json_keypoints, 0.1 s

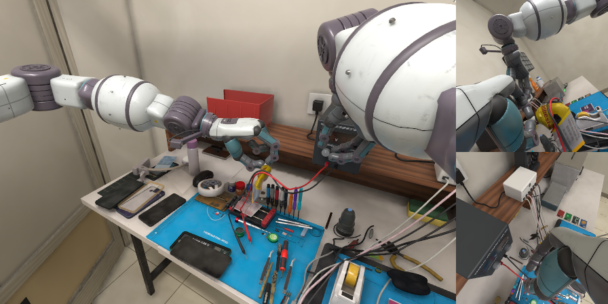R 806 -395 294, 24 49 -84, 11 -87 -48, 14, tips 22 39 153, 30 72 155, 6 73 155. L 726 -270 248, 19 -59 -78, -23 75 -62, 0, tips 24 -45 133, 27 -68 135, 9 -55 79. Camera 241 -473 560, 74 49 -47, 54 -84 -2
{"right": {"points": [777.3, -453.2, 395.2, 804.3, -380.0, 302.5, 807.9, -409.5, 286.4], "thumb": [21.5, 38.8, 153.3], "index": [29.7, 72.5, 154.9], "middle": [5.6, 73.5, 154.5]}, "left": {"points": [703.2, -198.9, 342.1, 723.4, -262.5, 241.9, 727.9, -277.5, 254.3], "thumb": [23.5, -44.8, 133.1], "index": [27.3, -68.5, 135.3], "middle": [8.8, -55.0, 78.9]}}

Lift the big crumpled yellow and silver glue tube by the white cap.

{"right": {"points": [793.8, -436.4, 387.7, 833.7, -378.5, 289.7, 837.0, -401.2, 280.7], "thumb": [21.5, 43.8, 153.3], "index": [29.7, 66.5, 154.9], "middle": [5.6, 68.5, 154.6]}, "left": {"points": [703.3, -198.8, 342.5, 723.4, -262.3, 242.1, 728.0, -277.5, 254.7], "thumb": [25.1, -54.2, 128.6], "index": [29.1, -59.3, 129.9], "middle": [8.9, -55.0, 78.8]}}
